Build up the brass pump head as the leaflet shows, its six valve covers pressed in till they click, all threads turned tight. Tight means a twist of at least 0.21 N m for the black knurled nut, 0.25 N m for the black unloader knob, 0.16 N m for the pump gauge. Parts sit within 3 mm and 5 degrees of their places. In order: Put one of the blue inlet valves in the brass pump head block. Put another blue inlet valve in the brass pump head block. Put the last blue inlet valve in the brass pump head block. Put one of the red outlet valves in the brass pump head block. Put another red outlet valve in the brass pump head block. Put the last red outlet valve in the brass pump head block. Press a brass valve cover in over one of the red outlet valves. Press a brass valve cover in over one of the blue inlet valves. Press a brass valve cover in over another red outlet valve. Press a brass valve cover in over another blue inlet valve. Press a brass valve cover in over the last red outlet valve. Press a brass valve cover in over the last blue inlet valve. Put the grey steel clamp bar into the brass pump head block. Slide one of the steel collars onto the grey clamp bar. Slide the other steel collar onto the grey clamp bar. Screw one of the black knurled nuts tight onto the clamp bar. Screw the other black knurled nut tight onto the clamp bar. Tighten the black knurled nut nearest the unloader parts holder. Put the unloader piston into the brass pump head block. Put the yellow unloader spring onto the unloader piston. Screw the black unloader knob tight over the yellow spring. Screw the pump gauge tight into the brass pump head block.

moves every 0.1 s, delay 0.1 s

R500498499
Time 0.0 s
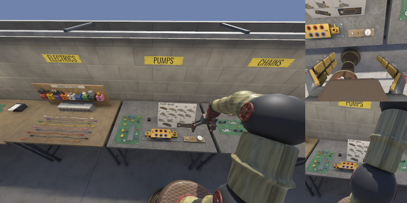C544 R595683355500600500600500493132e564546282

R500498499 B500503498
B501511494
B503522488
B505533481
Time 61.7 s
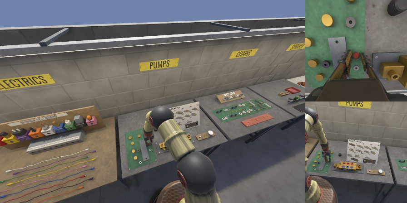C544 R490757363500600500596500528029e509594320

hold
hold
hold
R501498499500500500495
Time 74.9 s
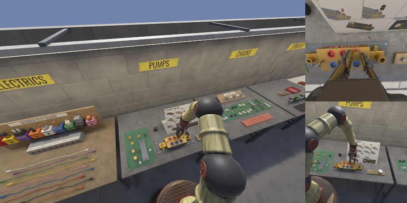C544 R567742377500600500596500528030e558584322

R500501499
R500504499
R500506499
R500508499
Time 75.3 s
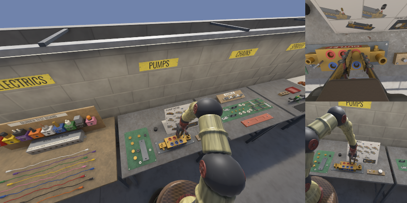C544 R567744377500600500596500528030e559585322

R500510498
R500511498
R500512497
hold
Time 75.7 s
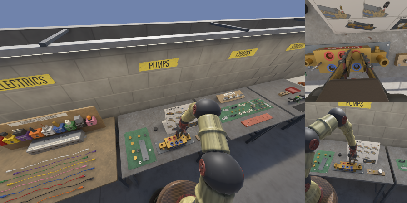C543 R567746379500600500596500528030e559587325

R500513497
hold
hold
R501506498
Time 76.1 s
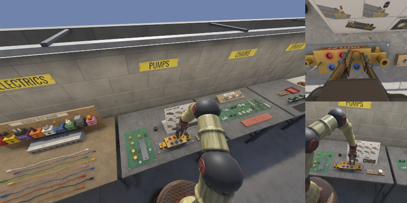C543 R567746380500600500596500528030e559588326

R501501498
R501498498
R501497498
R501496498
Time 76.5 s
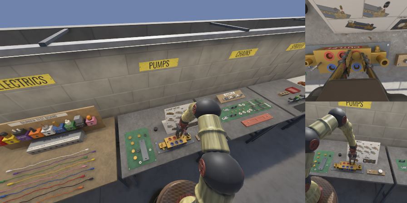C544 R567746377500600500596500528030e559587323

hold
hold
R501497499
R501498499500500500510
R501498499500500500507
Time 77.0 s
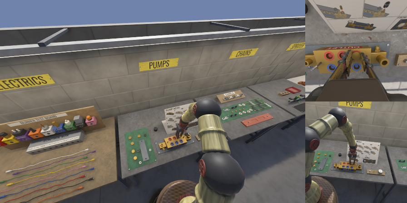C544 R567746377500600500596500528030e559586323

hold
hold
Re502500506
hold
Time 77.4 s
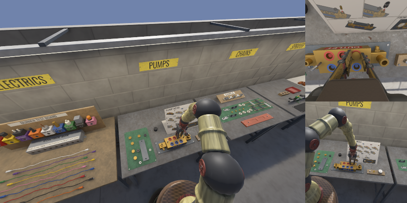C544 R567745377500600500596500528037e559586323

R500499498
hold
hold
hold
hold
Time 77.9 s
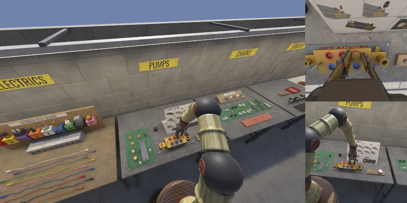C544 R567746377500600500596500528037e559586324

R500491499
R497484499500500500507
R481481501
R462485501
R449491502
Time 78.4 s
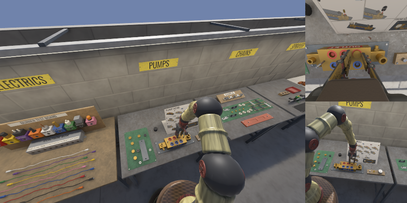C544 R562741378500600500596500528037e553582322

R445497503
R445501503
R446502503
R447501502501500501500
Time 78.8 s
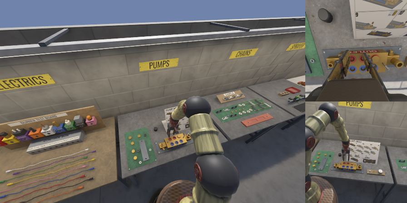C544 R541740379501600499596499528044e541582322

R447502502
R446502502
R446502502
R446502502
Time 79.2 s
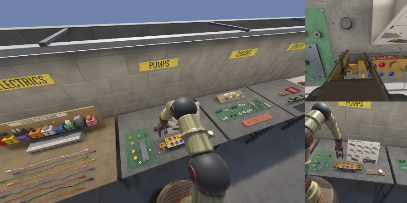C544 R518741381501600500596499528044e528585323

R446502502
R446501502
R446501503
R447501503
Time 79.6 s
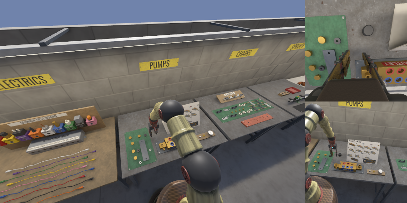C544 R496742382501600500596499528044e515589322

R447502502
R447502503
R448504502
R457510501
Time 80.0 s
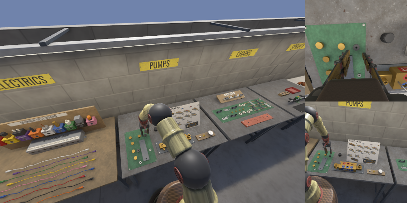C544 R475744384501600500596499528044e503596322

R468516500
R484518499
R495513500
R502506499
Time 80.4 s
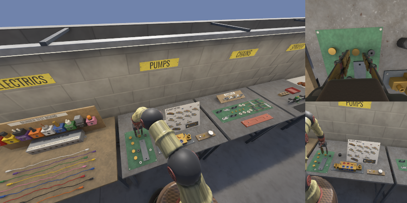C544 R464751385501600500596499528044e498603323

hold
R501497499
hold
hold
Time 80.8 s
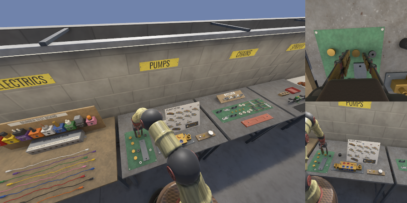C544 R463752385500600500596500528044e498604324

hold
R501506499
R502512499
R502514498
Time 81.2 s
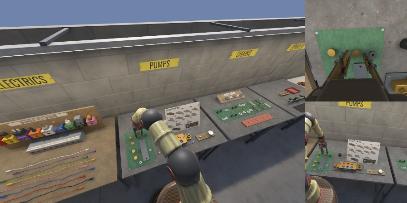C544 R463754385500600500596500528044e498606324

R501508499
R500502499
hold
hold
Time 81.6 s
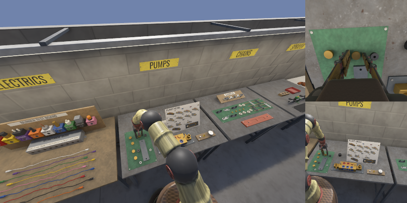C544 R463757385500600500596500528044e497608325

R501498499500500500460
R501499499500500500460
R501499499500500500460
hold
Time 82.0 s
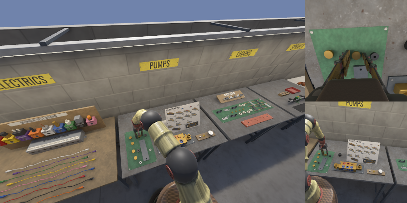C544 R463758385500600500596500528044e497608325

hold
R501497499500500500462
hold
hold
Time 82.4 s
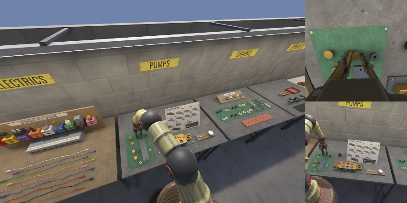C544 R463758385500600500596500528031e497608325

hold
hold
hold
hold
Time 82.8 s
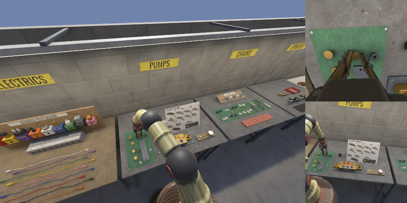C544 R463758385500600500596500528030e497608325

R501490498
R503481498
R514470497
R528466494
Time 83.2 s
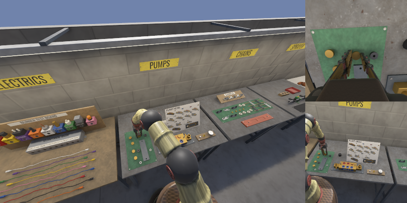C544 R464753385500600500596500528030e499602323

R543470492
R552478490
R556485489
R555487490
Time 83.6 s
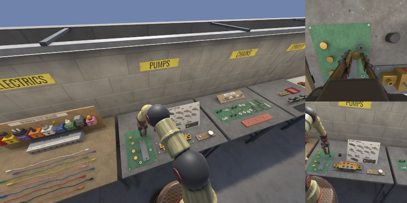C544 R481743382500600500596500528030e510590321

R555489490
R556489489
R557488489
R556487489500500500500
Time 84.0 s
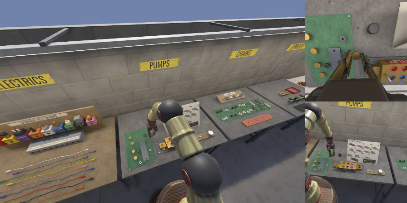C544 R503739377500600500596500528030e523582319

R556488489
R556489490
R556488490
R556488489
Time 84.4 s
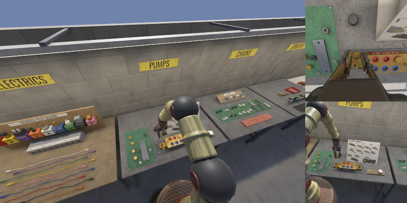C544 R525735373499600500596501528030e536576317

R556488489
R557488490
R557489490
R556490490
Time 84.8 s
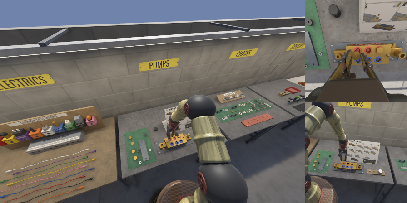C544 R547731369499600500596501528030e549572313

R555496490
R552503491
R537519493
R519530496
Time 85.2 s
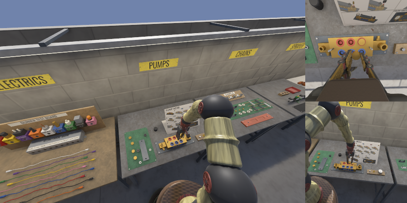C544 R568731366499600500596501528030e560573313

R505529499
R500519500
R499507500
hold
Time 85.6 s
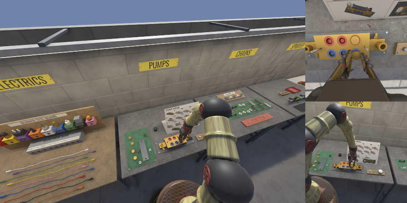C544 R571741365500600500596500528030e561579316

R500498498
hold
hold
hold
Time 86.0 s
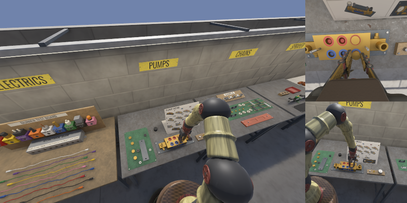C544 R570742365500600500596500528030e561579317

hold
R500499499
hold
hold
R500498499
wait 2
R500500499
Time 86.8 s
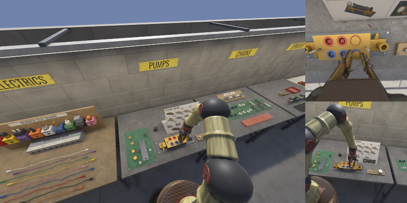C544 R570742365500600500596500528030e561580317

R500502498
R500504498
R501505499
R501508499
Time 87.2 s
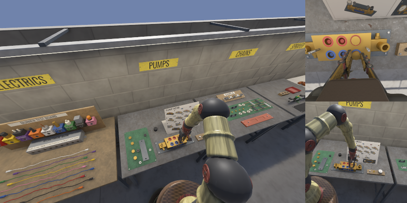C544 R570744365500600500596500528030e561581318

R500510498
R500511498
R500512498
R500513497
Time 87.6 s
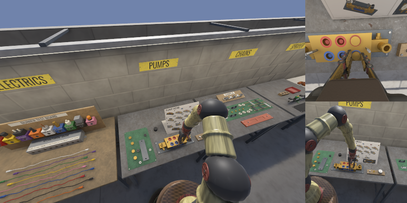C543 R571746366500600500596500528030e562583321

hold
hold
R500506498
R500501498
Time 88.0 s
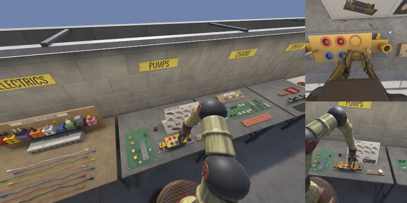C543 R571746367500600500596500528030e562584321

R500498499
R500497499
hold
hold
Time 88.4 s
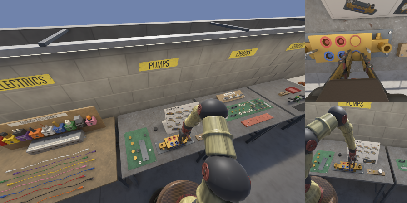C544 R570746365500600500596500528030e561583319

R500497499500500500510
R500497499500500500507
hold
hold
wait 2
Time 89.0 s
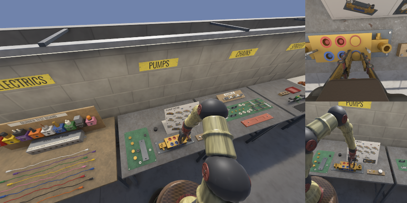C544 R570746365500600500596500528037e561582319

hold
hold
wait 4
R501498498
hold
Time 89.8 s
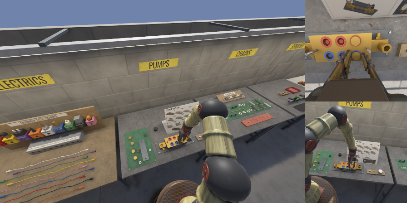C544 R570746365500600500596500528037e561582319

hold
hold
R500491499
R498481498500500500507
R491469496
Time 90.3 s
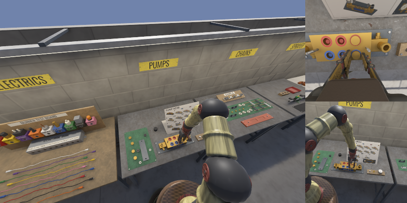C544 R570742365500600500596500528037e561580317

R481464492
R467470489
R454483485
R447496482
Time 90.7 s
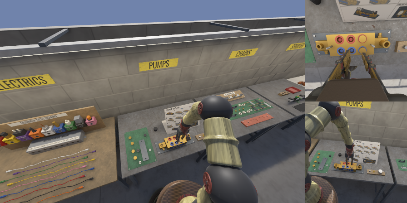C544 R558732361500600500596500528044e552571311

R446500483
R447502482
R447502482
R447502481
